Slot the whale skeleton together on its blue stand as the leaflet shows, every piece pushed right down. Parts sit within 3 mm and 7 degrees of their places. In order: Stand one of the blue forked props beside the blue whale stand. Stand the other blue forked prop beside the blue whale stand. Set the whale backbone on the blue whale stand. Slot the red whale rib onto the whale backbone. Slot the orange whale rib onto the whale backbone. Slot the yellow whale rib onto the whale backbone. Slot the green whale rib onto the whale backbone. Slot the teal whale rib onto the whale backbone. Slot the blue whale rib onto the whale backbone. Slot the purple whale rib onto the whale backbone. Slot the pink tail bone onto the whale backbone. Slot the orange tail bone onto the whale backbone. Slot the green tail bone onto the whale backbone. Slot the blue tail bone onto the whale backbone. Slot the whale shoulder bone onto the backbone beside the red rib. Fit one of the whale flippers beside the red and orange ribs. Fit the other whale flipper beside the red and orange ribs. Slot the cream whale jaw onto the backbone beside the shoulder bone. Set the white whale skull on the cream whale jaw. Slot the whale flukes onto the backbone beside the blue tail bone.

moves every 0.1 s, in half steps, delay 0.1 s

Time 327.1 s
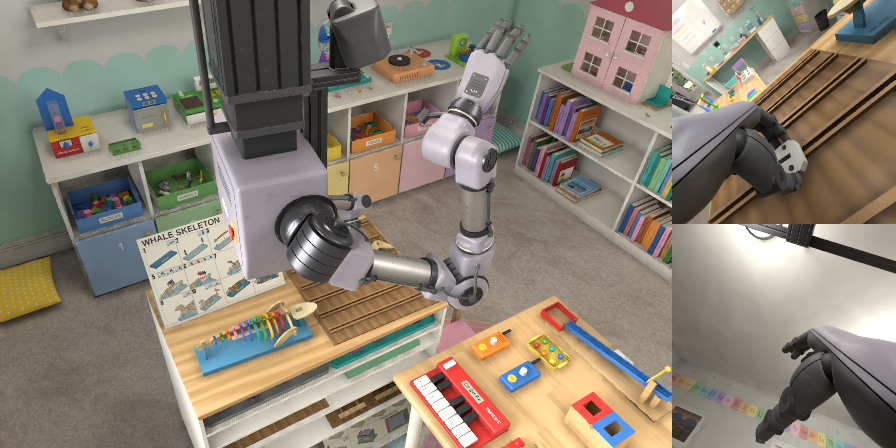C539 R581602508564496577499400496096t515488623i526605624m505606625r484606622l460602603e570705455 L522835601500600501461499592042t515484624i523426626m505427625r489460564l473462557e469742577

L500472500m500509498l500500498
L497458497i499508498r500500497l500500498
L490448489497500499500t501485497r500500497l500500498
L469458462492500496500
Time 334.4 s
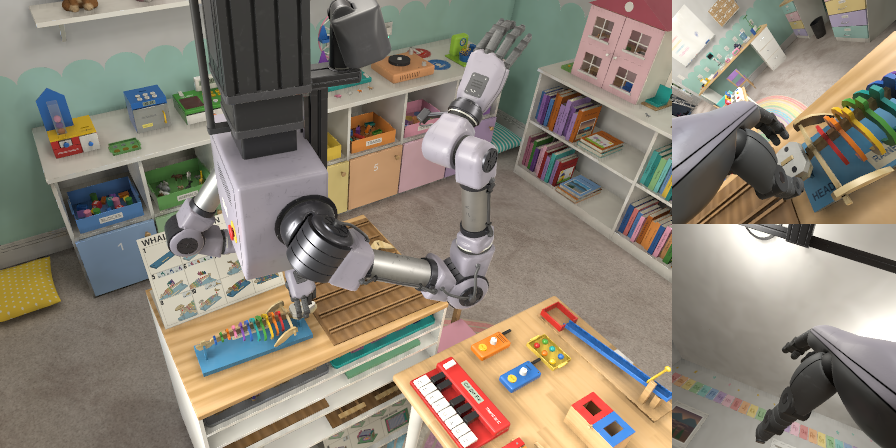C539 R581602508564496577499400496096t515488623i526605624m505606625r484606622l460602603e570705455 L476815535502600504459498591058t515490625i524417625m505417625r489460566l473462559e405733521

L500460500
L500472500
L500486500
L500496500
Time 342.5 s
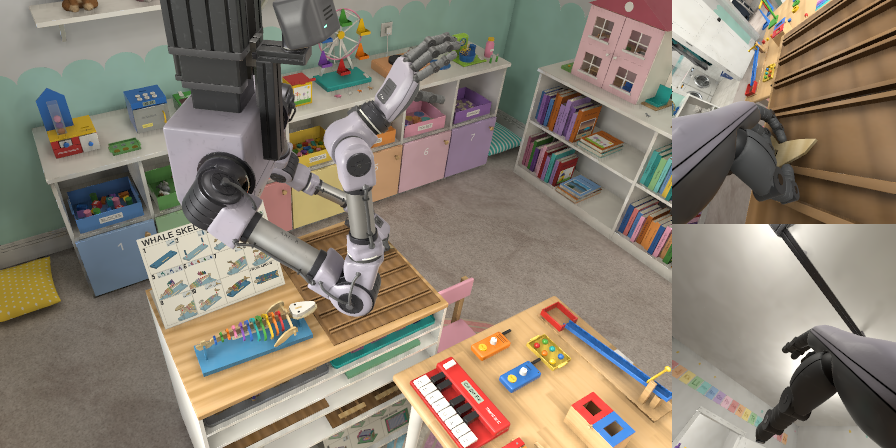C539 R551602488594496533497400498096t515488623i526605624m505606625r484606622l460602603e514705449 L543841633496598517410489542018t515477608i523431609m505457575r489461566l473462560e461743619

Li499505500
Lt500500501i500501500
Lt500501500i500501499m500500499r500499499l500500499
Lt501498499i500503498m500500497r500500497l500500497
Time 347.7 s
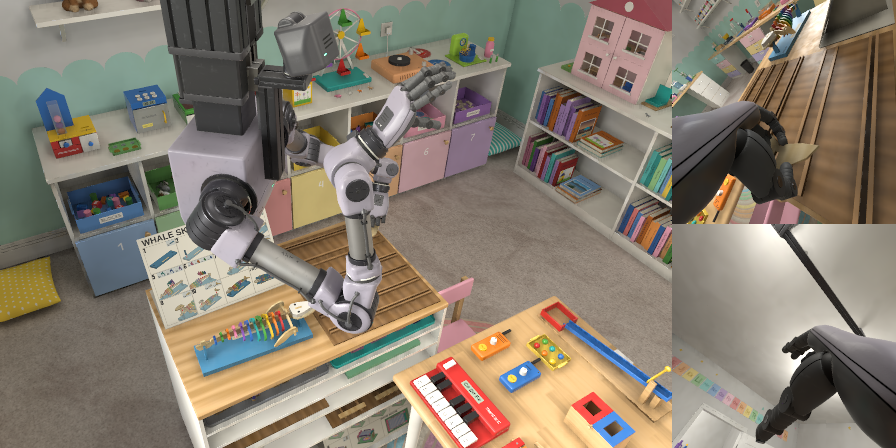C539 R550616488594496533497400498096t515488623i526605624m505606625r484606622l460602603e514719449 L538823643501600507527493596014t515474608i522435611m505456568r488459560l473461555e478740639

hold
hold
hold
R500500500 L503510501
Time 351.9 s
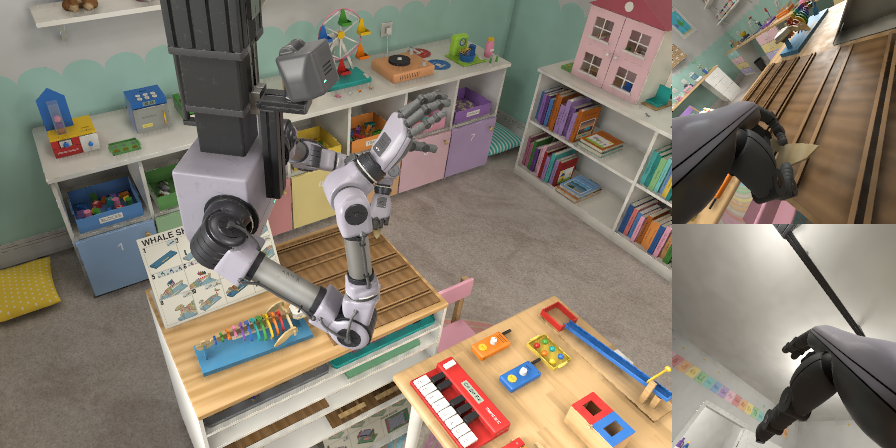C539 R550629488594496533497400498096t515488623i526605624m505606625r484606622l460602603e514732449 L540827644496600502517499599014t515474609i522435610m505456568r488459560l473461555e480749643

L499524496
L500516500
hold
hold
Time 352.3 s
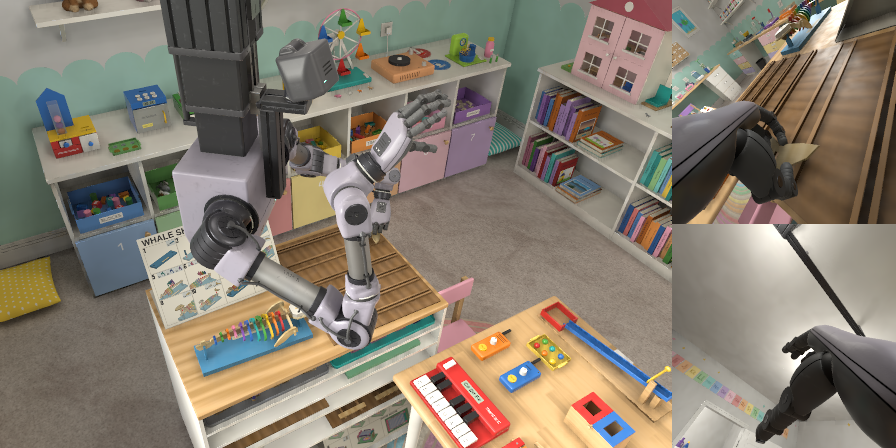C539 R550629488594496533497400498096t515488623i526605624m505606625r484606622l460602603e514733449 L540832642493600500515501599014t515474609i522435610m505456568r488459560l473461555e482752639

hold
L498500501503502501500
L498500501504504501500
L500500500506504498500
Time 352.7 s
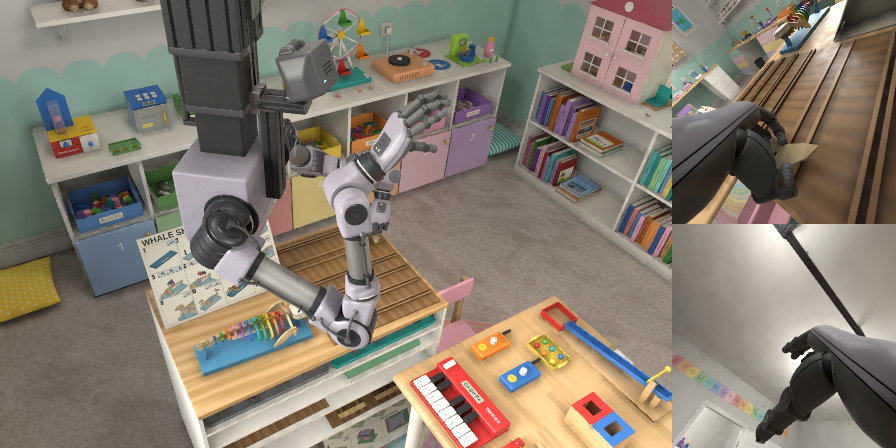C539 R550629488594496533497400498096t515488623i526605624m505606625r484606622l460602603e514733449 L540832643493600502516499599014t515474609i522435610m505456568r488459560l473461555e482752639

L500502500506504498500
L498502501506506500500
L498502501506506500500
L498502501506504498500
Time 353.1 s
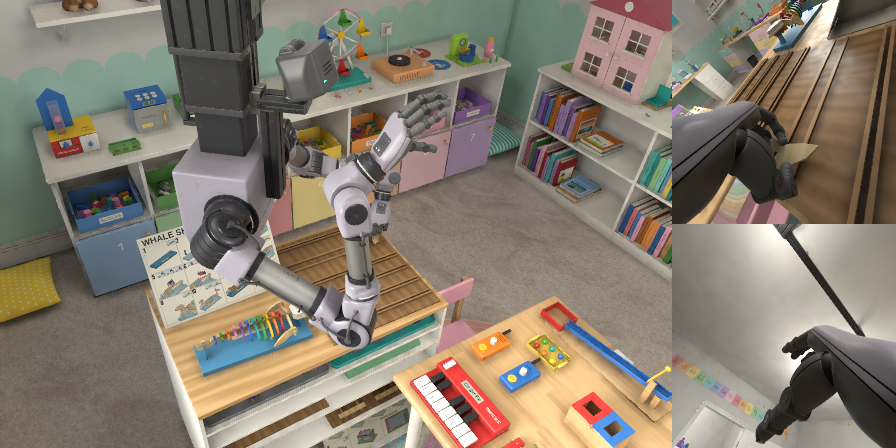C539 R551629488594496533497400498096t515488623i526605624m505606625r484606622l460602603e514733449 L539833643494600507520494598014t515474609i522435610m505456568r488459560l473461555e481753639

L500502500506504498500
L501512502
L502522499
L500524500
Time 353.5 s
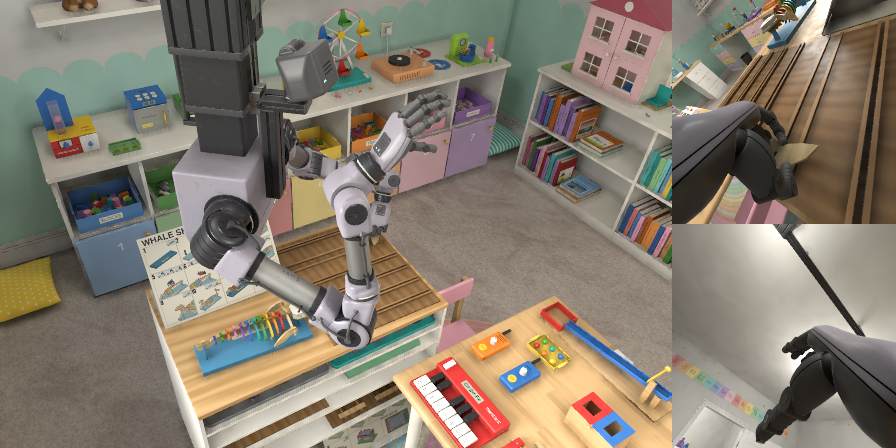C539 R551629488594496533497400498096t515488623i526605624m505606625r484606622l460602603e514733449 L539835643495599510522491597014t515474609i522435610m505456568r488459560l473461555e481754638

L500522500
L500518500
L499512498
L500506500
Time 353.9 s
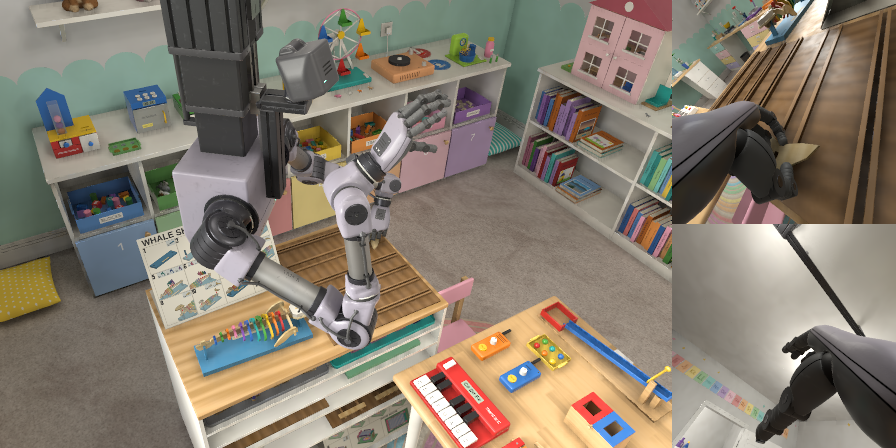C539 R551629488594496533497400498096t515488623i526605624m505606625r484606622l460602603e514733449 L539839643495599510522491597014t515474609i522435610m505456568r488459560l473461555e483756635

hold
L500500500
hold
Lt501498499i500503499
Lt500499500i500501500
Lt500501500i500499500
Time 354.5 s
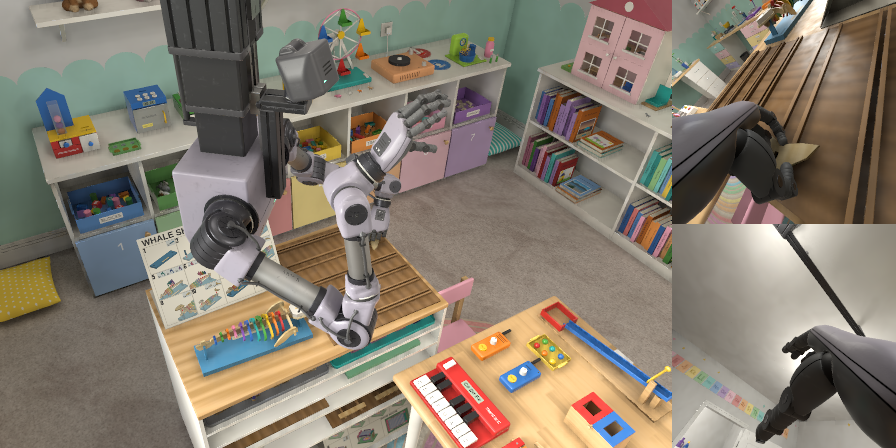C539 R550629488594496533497400498096t515488623i526605624m505606625r484606622l460602603e514733449 L539839643495599510522491597014t515475609i522435610m505456568r488459560l473461555e483756634

hold
Lt500501500i500499500
Lt500502500i500498500
Lt500503500i500496500m500500501r500500501l500500501
Lt500506500i501493500m500500504r500501503l500501503
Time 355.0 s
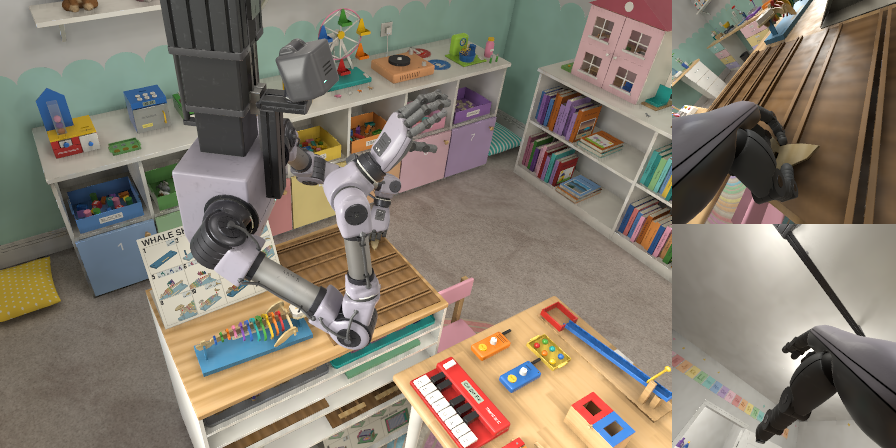C539 R550629488594496533497400498096t515488623i526605624m505606625r484606622l460602603e514733449 L539839643495599510522491597016t515476609i523434610m505456568r488459560l473461555e483756634

Lt500504500m500500505r500501504l500501503
Li500496499m500500504r500501504l500501503
Lm500500503r500500503l500500502
Lr500500502
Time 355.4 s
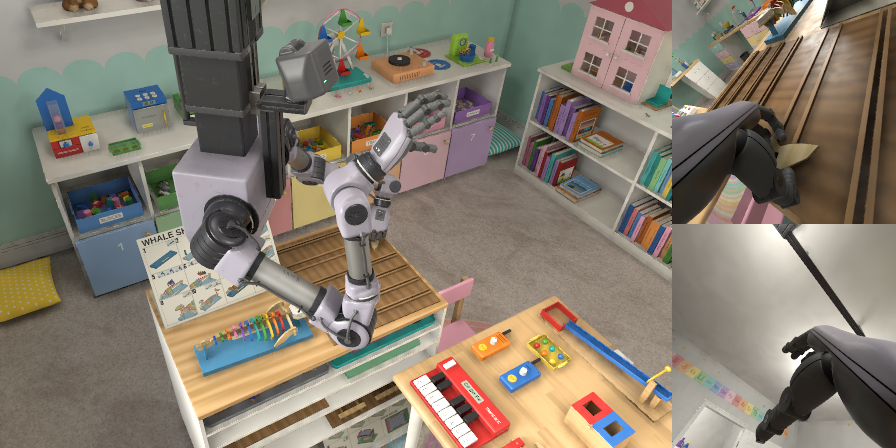C539 R550629488594496533497400498096t515488623i526605624m505606625r484606622l460602603e514733449 L539839643495599510522491597024t515481609i523427610m505456572r489460564l473462558e483756634

L500498500l500500501
L500490500
L500478500
L501462502
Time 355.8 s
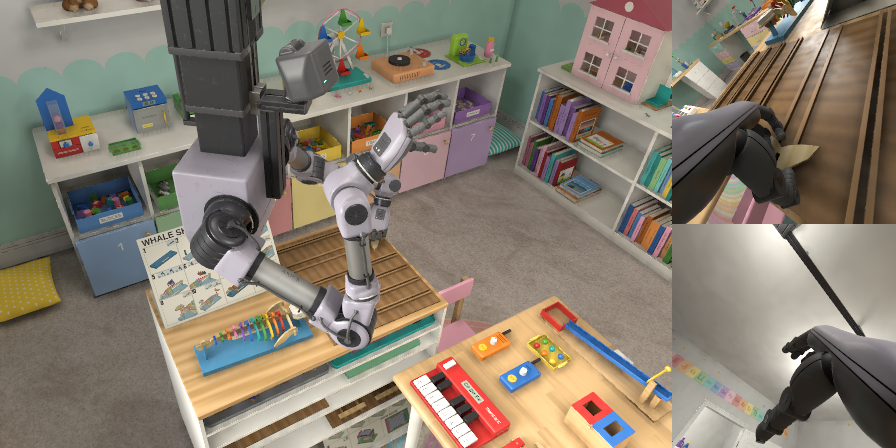C539 R550629488594496533497400498096t515488623i526605624m505606625r484606622l460602603e514733449 L539838643495599510522491597025t515481609i523427610m505456574r489460566l473462559e483756635

L501450502
L500446500
L500452500
L500462500
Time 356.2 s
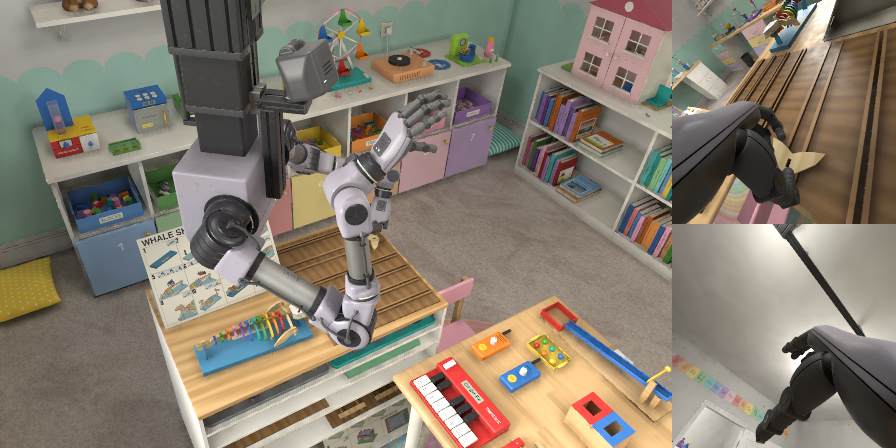C539 R550629488594496533497400498096t515488623i526605624m505606625r484606622l460602603e514733449 L539827643495599511522491597025t515481609i523427610m505456574r489460566l473462559e478751642

L499474498
L499486498
hold
hold
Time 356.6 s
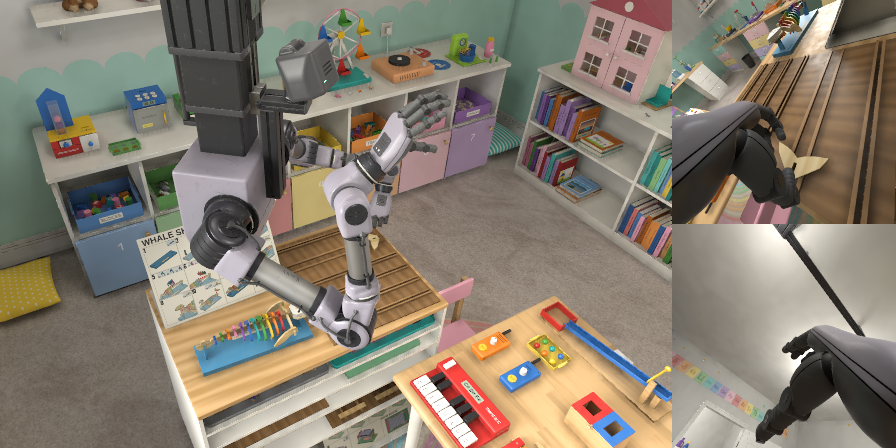C539 R551629488594496533497400498096t515488623i526605624m505606625r484606622l460602603e514733449 L539823643495599510522491597025t515481609i523427610m505456574r489460566l473462559e476747646

hold
Lt500500501i500499502m500500501
Lt500504508i500492510m500499512
Lt500515514i501481515m500486535
Lt500526513i502475512m500463546
Lt500524507i502480505m500443537
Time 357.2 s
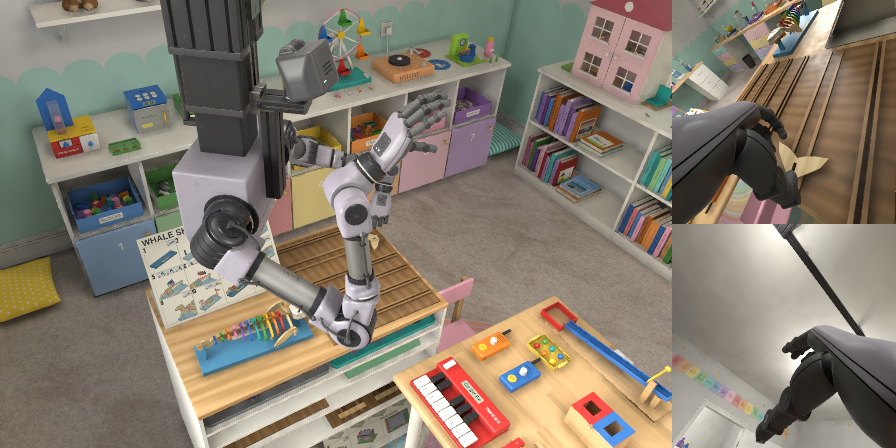C539 R550629488594496533497400498096t515488623i526605624m505606625r484606622l460602603e514733449 L539822643495599510522491597035t515486617i524417620m505455589r489460566l473462559e477747646

Lt501515501m500452516
Lt501507499i501495499m500472502
Lt500503499m500489499
hold
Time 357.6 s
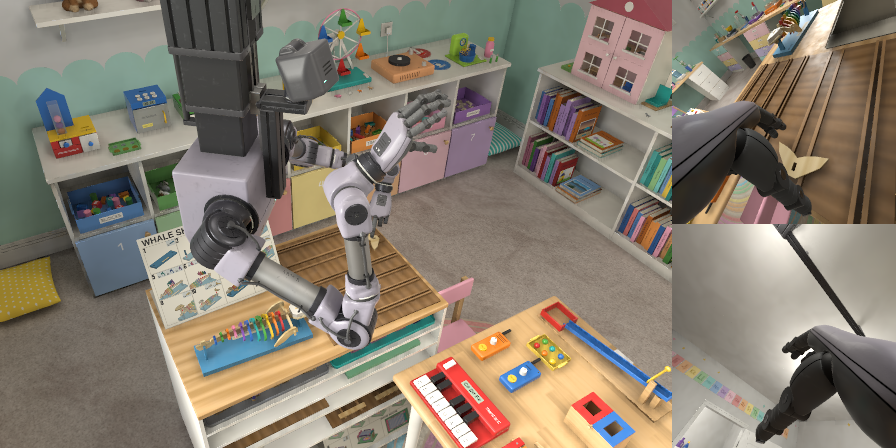C539 R550629488594496533497400498096t515488623i526605624m505606625r484606622l460602603e514733449 L539823643495599510522491597096t515510624i526396625m505398626r489460566l473462559e477747646

hold
L501502497502494499500t500493501i500504501m500505500
L503502495502488499500t500489501i499507501m500509500
L504504492502480499500t500487501i499510501m500511500
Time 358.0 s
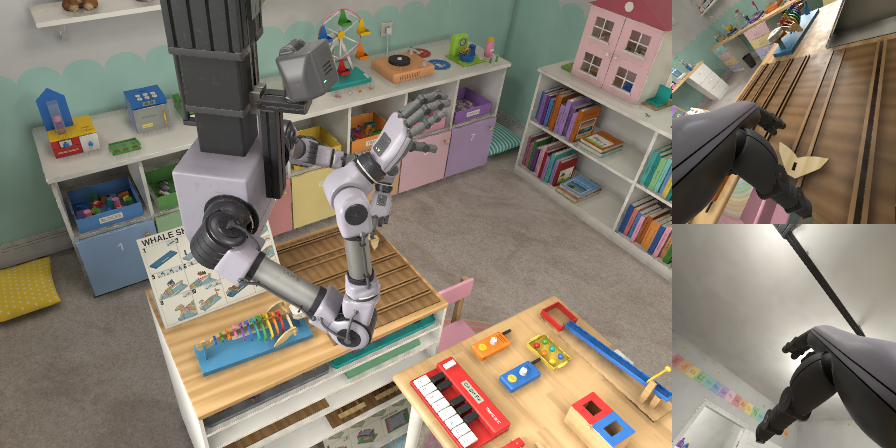C539 R551629488594496533497400498096t515488623i526605624m505606625r484606622l460602603e514733449 L540823643495599510521491597096t515511623i526396625m505394625r489460566l473462559e476747646

L507506489504474499500t500488500i499510500m500511500
L508506487506468498500t500489500i499510500m500511500
L508506485505464496500t500489500i499510500m500511500
L506506486503462497500i499510500m500511500
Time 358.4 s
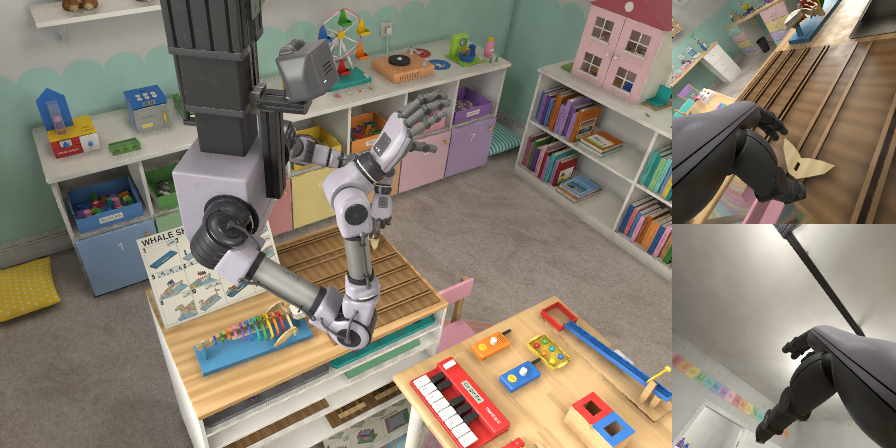C539 R550629488594496533497400498096t515488623i526605624m505606625r484606622l460602603e514733449 L541824641494599512502488599071t515495624i525409626m505409625r489460566l473462559e473746648

L506506487503462497500t500494500i499510500m500511500
L508506487504464494500t500496500i499509500m500505500
L506506487503464495500t500497500i500504500m500505500
L505504488503464495500t500497500i500503500m500503500
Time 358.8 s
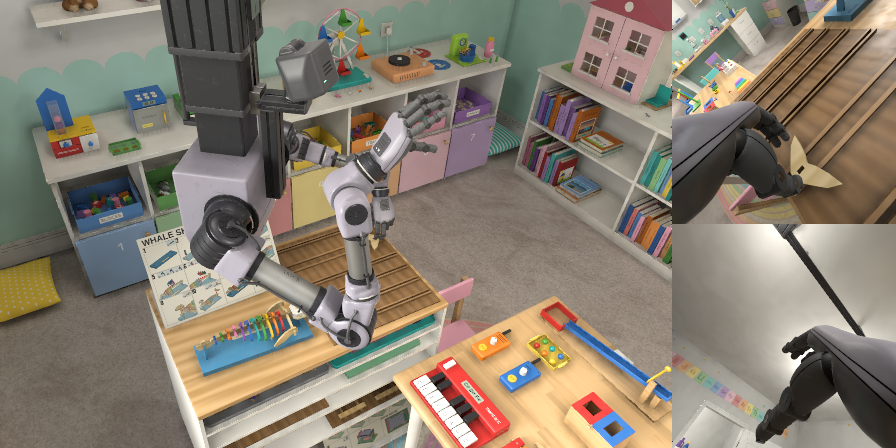C539 R551629488594496533497400498096t515488623i526605624m505606625r484606622l460602603e514733449 L542825638492599514474485595050t515486624i523421626m505421625r489460566l473462559e468743650

L505504490503464495500t500501500m500501500
L503504491501464496500t500496499i500504499m500502499r500500499l500500499
L502502493500462494500t500499500i500501500m500501500r500500501l500500501
L501502496500462494500i500501500r500500501l500500501
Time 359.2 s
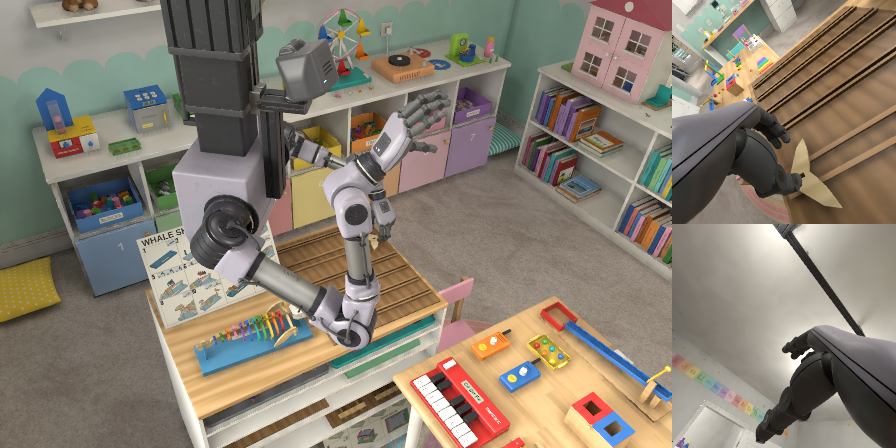C539 R550629488594496533497400498096t515488623i526605624m505606625r484606622l460602603e514733449 L543826635492599513448485584045t515484624i523425626m505424625r489460566l473462559e463741652

L499502496498464494500t500495500i500502500m500503500r500500499l500500499
L499502498498464494500t500499500i500499500m500500501r500500499l500500499
L500502500498464492500i500499500m500499500r500501500
L498502501496464493500r500500501l500500501
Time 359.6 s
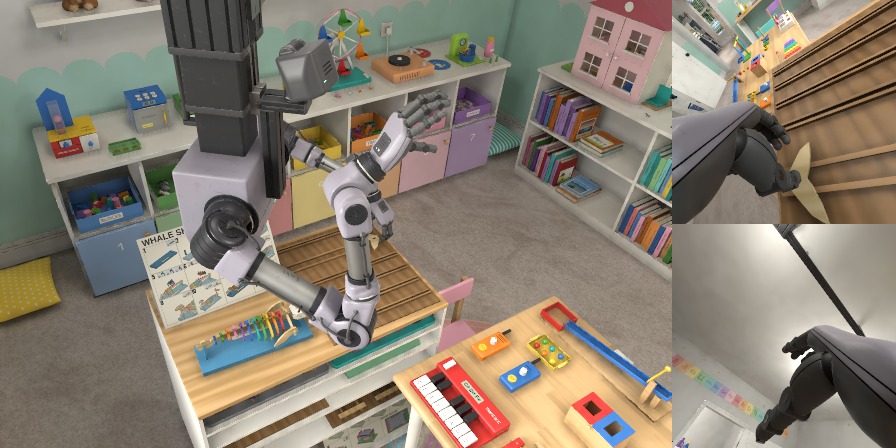C539 R550629488594496533497400498096t515488623i526605624m505606625r484606622l460602603e514733449 L544826635492599510426488566039t515480624i523426625m505426625r489460565l473462559e458739653

L496500501496464493500
L497500505495464491500
L496500506493464492500
L496500506494468494500
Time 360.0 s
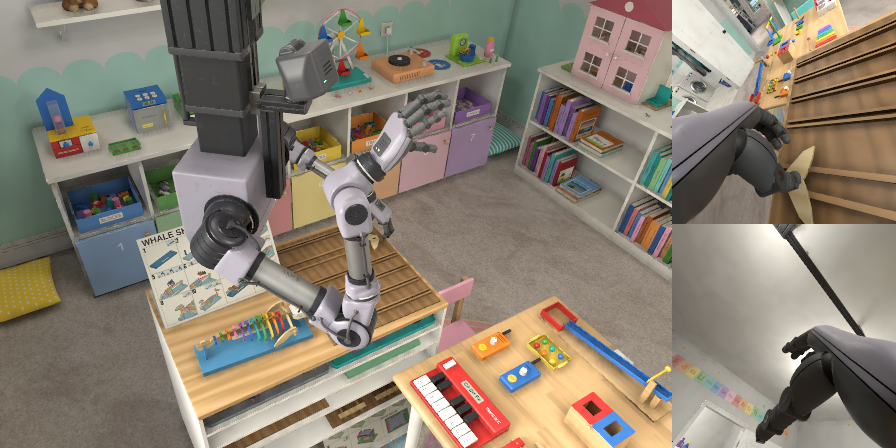C539 R550629488594496533497400498096t515488623i526605624m505606625r484606622l460602603e514733449 L543826635496600505410494544042t515482624i523425625m505424625r489460566l473462560e452739653

L497502505494472494500
L499512503496482495500
L498520501499490498500
L500516500
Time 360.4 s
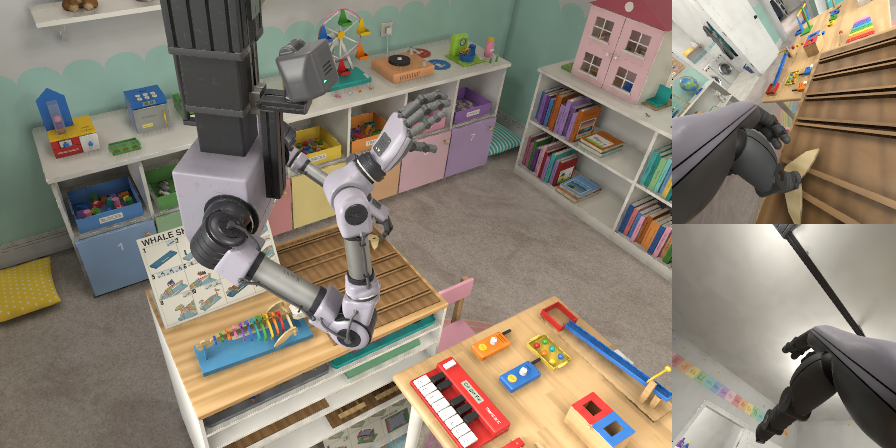C539 R550629488594496533497400498096t515488623i526605624m505606625r484606622l460602603e514733449 L543827636499600500403499526042t515482624i523425625m505424625r489460566l473462560e448741651

hold
hold
hold
L496508501499500498500
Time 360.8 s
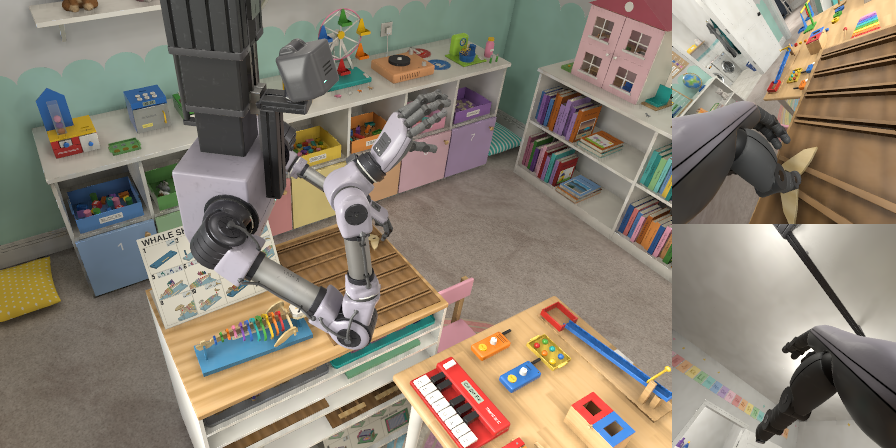C539 R551629488594496533497400498096t515488623i526605624m505606625r484606622l460602603e514733449 L543829636500600500403500523042t515482624i523425625m505424625r489460566l473462560e447744649

L492518501499498498500
L494524500
L500526500
L503524501
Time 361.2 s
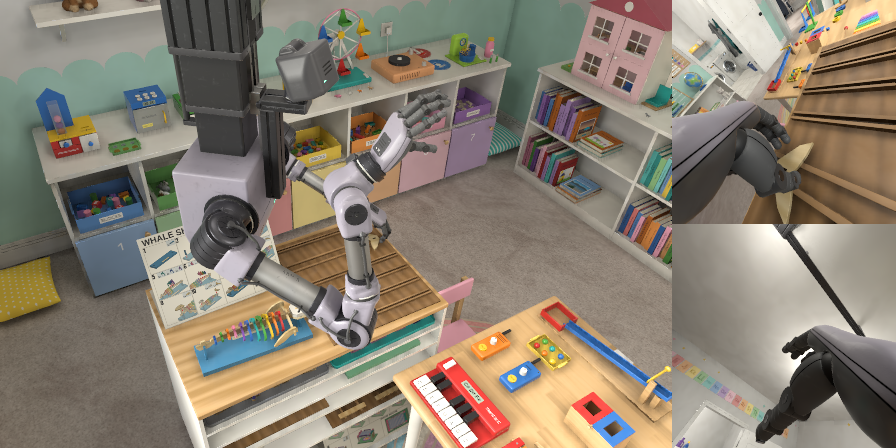C539 R550629488594496533497400498096t515488623i526605624m505606625r484606622l460602603e514733449 L541833636501600500402501522042t515482624i523425625m505424625r489460566l473462560e446747647

L500520500
hold
L500504500
hold
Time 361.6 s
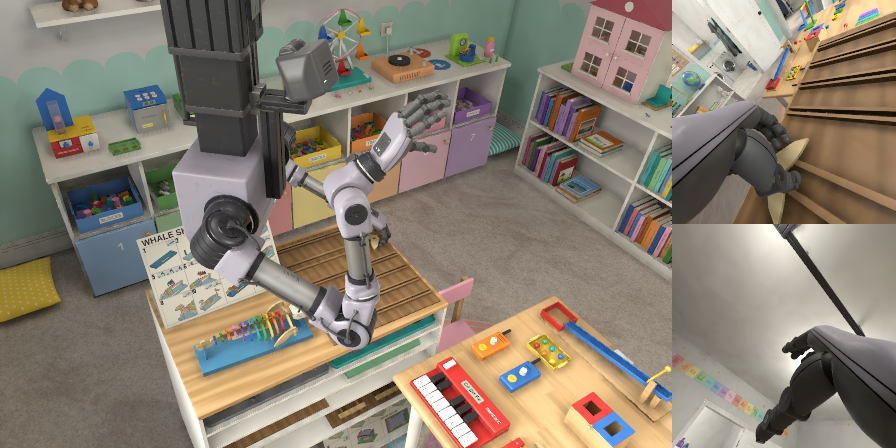C539 R550629488594496533497400498096t515488623i526605624m505606625r484606622l460602603e514733449 L542837636501600500402501522042t515482624i523425625m505424625r489460566l473462560e446750643

L500500500
Lt500499500i500502500m500502500
Lt500495500i500505500m500505500
Li499505500
Lt500496500i499505500m500505500
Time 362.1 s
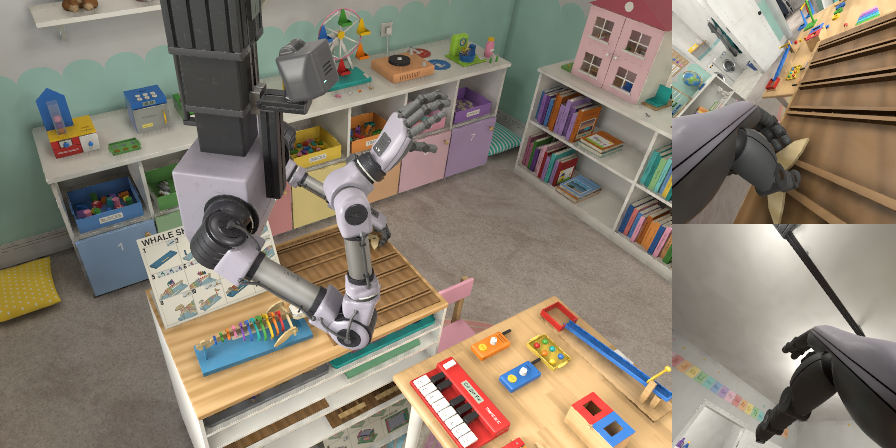C539 R550629488594496533497400498096t515488623i526605624m505606625r484606622l460602603e514733449 L542837636501600500402501522036t515479624i523428625m505428625r489460566l473462560e446750643

Lt500497500i499505500m500505500
Lt500497500i499506500m500505500
Lt500497500i499506500m500505500
Lt500496501i499506500m500500499
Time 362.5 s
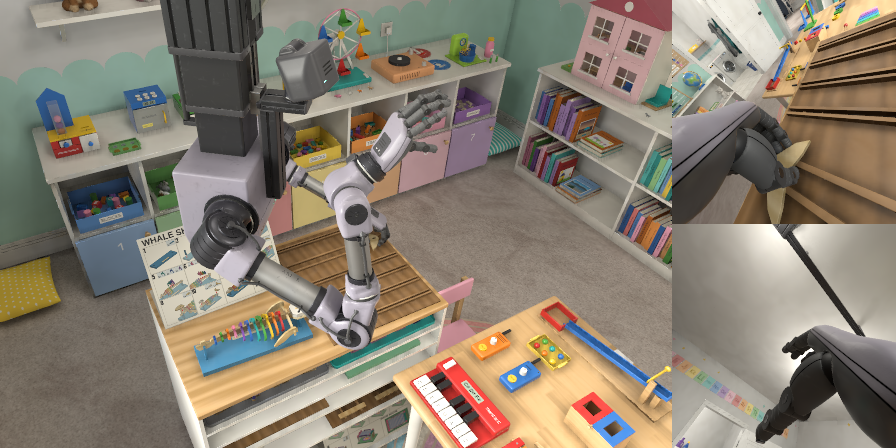C539 R551629488594496533497400498096t515488623i526605624m505606625r484606622l460602603e514733449 L542837636501600500403501522028t515476624i522434626m505431626r489460566l473462560e446750643

Lt500497499i500502499m500503499
Lt501490498i500504498m500506498r500500497l500500498
L498498501t501488497i500505498m500507498
L499490503t501488497i499507498m500508497r500500497l500500497
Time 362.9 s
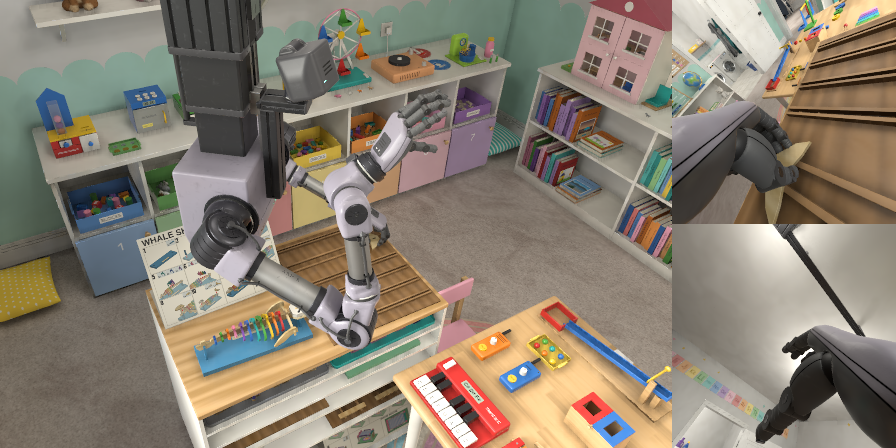C539 R551629488594496533497400498096t515488623i526605624m505606625r484606622l460602603e514733449 L542837636501600500403501522025t515474624i522435625m505432626r489460565l473462559e446750643

L499478503t502488497i499509498m500508497r500500497
L499462504t502486496i499510497m500509497r500500497l500500498
L501450496t501491498i500506498m500504499r500500497l500500498
L502444474495502497500r500500497l500500498
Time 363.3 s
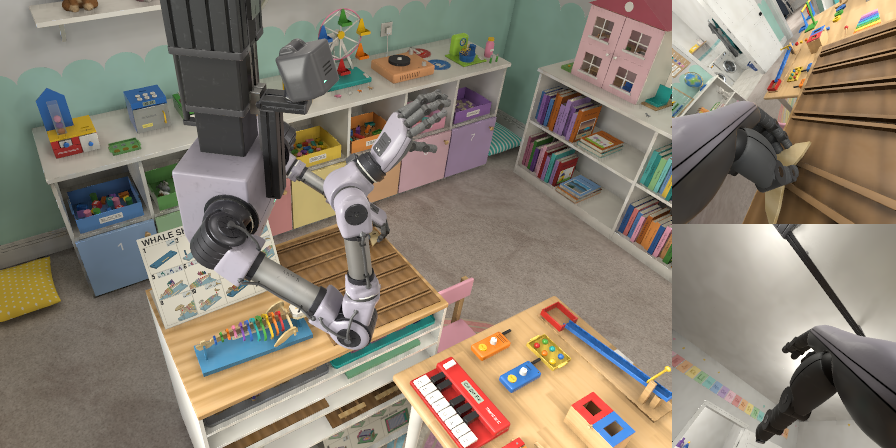C539 R550629488594496533497400498096t515488623i526605624m505606625r484606622l460602603e514733449 L542830636501600500402501522024t515474624i522436625m505434625r489460561l473462556e446746647

L505444450490502495500t501489497l500500498
L504442434488502495500r500499497l500499498
L504442429486502496500t502487496i499507498m500505498l500499498
L503442432486502494500t502486496i499508498m500506498l500499498
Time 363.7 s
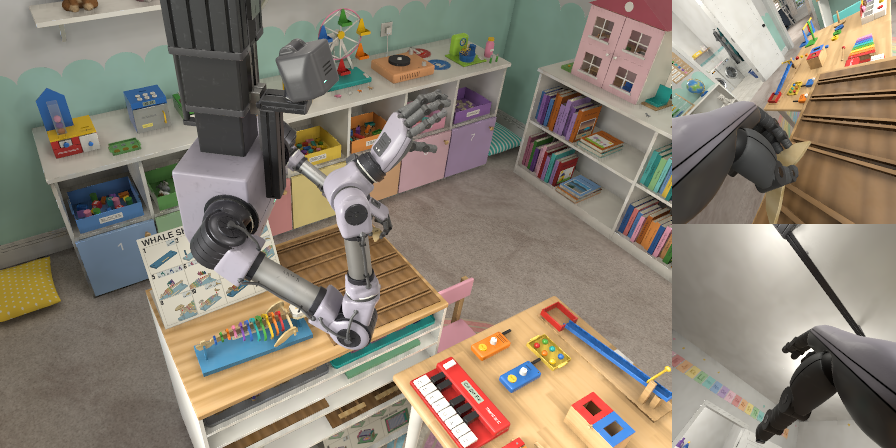C539 R550629488594496533497400498096t515488623i526605624m505606625r484606622l460602603e514733449 L542818625504600493403505523024t515474624i522436625m505434625r488459557l473462553e446737654

L502444434486500494500t502485496r500499499l500499498
L502450441486502496500
L501458451488502495500r500498499l500499499
L501468464491502497500t501488497i499507498m500505498l500499499
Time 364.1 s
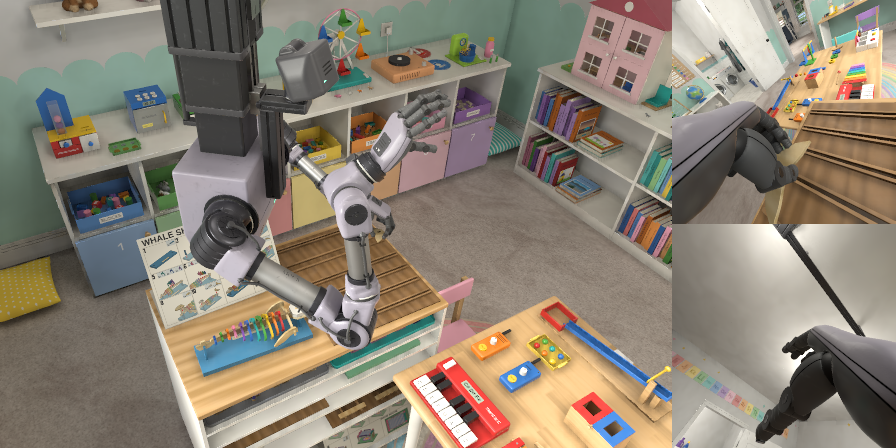C539 R550629488594496533497400498096t515488623i526605624m505606625r484606622l460602603e514733449 L543806610507598483403511523024t515473624i522435625m505434625r488458556l472461551e447732657

L499480477t501491498i500506498m500504499
L501490489497500499500
hold
hold
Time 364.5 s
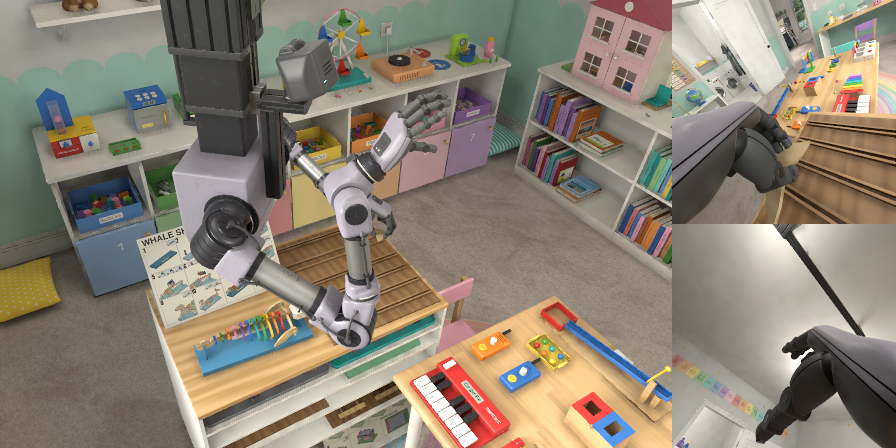C539 R551629488594496533497400498096t515488623i526605624m505606625r484606622l460602603e514733449 L543802606509598480404513523024t515474624i522436625m505434625r488457555l472460550e448730658

hold
B499499500
B495496500
B490491500
B484486500
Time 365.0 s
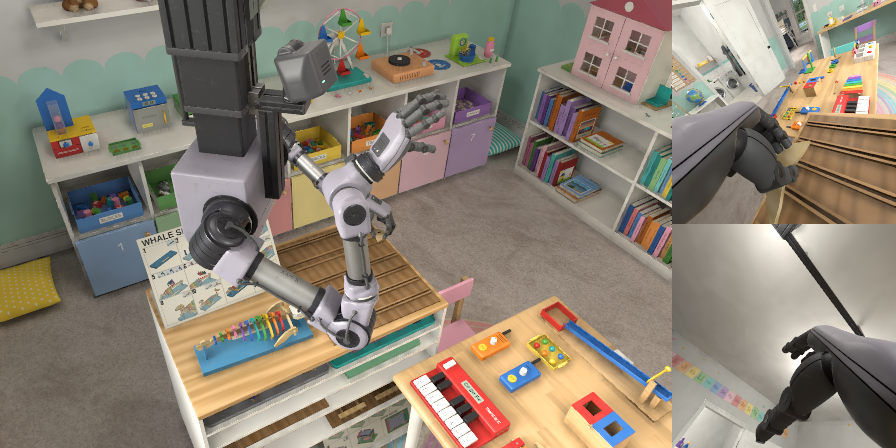C539 R549629487594496533497400498096t515488623i526605624m505606625r484606622l460602603e513733448 L542802605509597480404514523024t515474624i522436625m505434625r488457555l472460550e447730657

B479482500
B474478501
B469474501
B465470500
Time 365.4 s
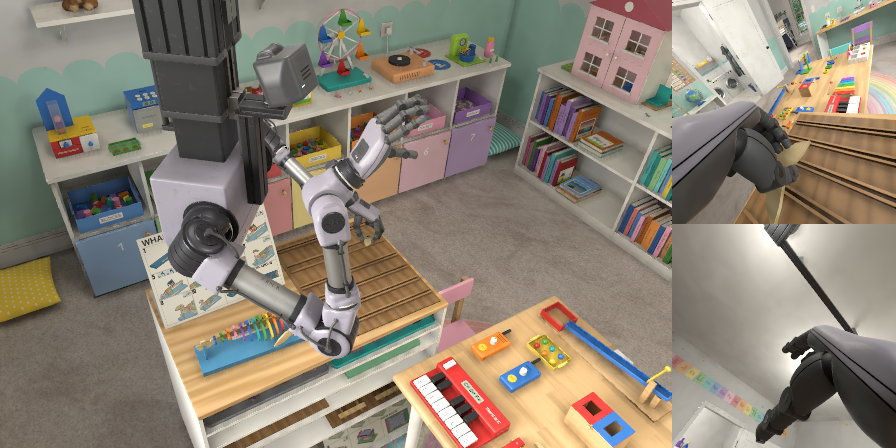C539 R540629482594496533497400498096t515488623i526605624m505606625r484606622l460602603e503733442 L533802600509598480404514523024t515474624i522436625m505434625r488457555l472460550e437730651

B462467500
B458464500
B453461500
B451459500
